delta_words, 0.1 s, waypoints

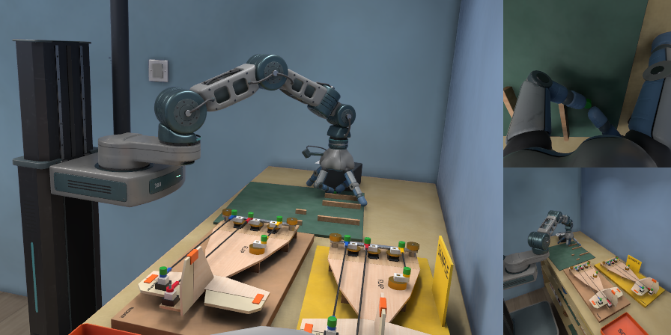R 278 453 1503, 1 100 -1, 84 0 54, 12, tips 0 -15 128, 124 0 138, 0 15 128, -126 0 137. Base. Camera 1254, 1 24 97, 100 -4 0

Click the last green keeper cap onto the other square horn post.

R down 1 tipaway 0 close 9t500505500i500500501m500495500r501500501 B500500500
